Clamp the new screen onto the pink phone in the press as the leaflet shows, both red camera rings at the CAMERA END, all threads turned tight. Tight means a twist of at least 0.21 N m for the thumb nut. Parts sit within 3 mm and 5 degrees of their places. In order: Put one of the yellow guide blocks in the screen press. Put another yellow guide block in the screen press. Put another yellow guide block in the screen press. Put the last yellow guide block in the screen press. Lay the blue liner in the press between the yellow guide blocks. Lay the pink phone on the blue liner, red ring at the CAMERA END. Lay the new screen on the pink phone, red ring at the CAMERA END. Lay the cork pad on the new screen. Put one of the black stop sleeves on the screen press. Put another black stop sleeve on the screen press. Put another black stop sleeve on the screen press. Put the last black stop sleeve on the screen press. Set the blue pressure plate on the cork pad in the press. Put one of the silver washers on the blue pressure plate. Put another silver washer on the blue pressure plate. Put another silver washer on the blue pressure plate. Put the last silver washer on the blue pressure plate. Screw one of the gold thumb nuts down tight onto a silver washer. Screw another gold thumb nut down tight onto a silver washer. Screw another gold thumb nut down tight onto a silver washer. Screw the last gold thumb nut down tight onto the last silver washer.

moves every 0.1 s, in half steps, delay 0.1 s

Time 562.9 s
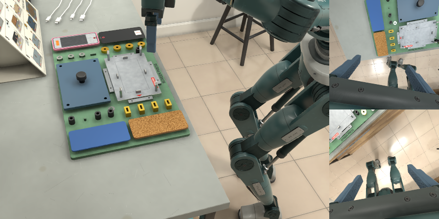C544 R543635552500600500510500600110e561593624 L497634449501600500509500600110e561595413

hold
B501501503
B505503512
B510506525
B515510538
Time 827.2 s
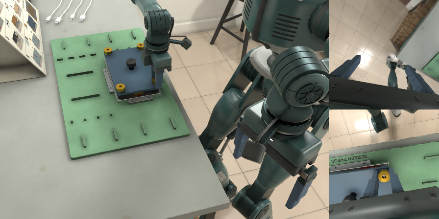C544 R498697481499600500516500401025e484651554 L545634347501600500441500581110e617593362

R501498498500616500500
R501498498498618499500
R501498498498618499500
R501498498500608500500
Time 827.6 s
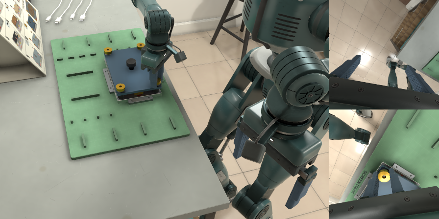C544 R498697481499600500445500417025e485654554 L545634347501600500441500581110e617593362

R501498498500568500500
R500498500500526500500
hold
hold
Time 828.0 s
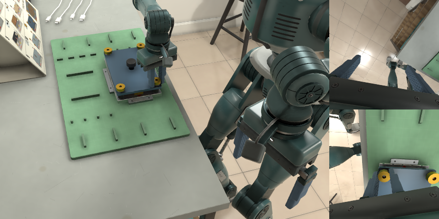C544 R498697481499600500416500446025e487657554 L545634347501600500441500581110e617593362

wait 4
R500496500
hold
hold
R500496500500500500510
R500496500500500500509
hold
hold
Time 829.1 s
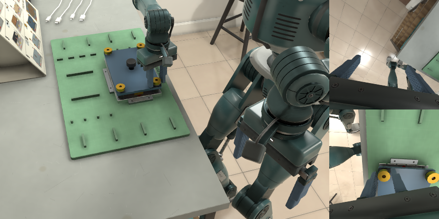C544 R498696481499600500416499446034e487656554 L545634347501600500441500581110e617593362

R500502500500476500500
R500500500500430500500
R500500500500396500500
R500500500500386500500
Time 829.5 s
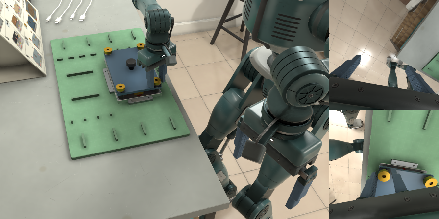C544 R498696481499600500430499428034e486655554 L545634347501600500441500581110e617593362

R500500500500384500500
R499498502500384500500e489476503
R500498500500384500500
R500500500500382500500
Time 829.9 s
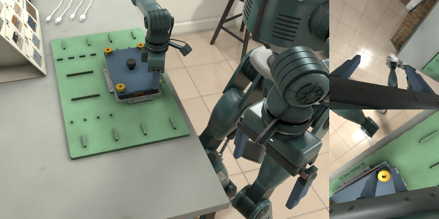C544 R498696481499600500517500401034e484650554 L545634347501600500441500581110e617593362

R500500500500382500500
R500500500500384500500
R500500500500384500500
R500500500500384500500
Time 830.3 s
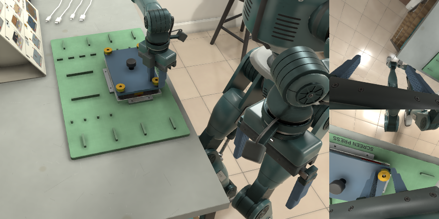C544 R498696481499600500579501439034e483648554 L545634347501600500441500581110e617593362

R500500500498382499500
R502500501500384500500
R500500500500384500500
R500500500500384500500
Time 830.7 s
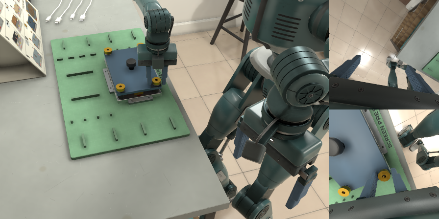C544 R498696481499600500598501518034e482645554 L545634347501600500441500581110e617593362

R499500502500384500500e494480500
R499500502500382500500
R500500500500382500500
R500500500500382500500
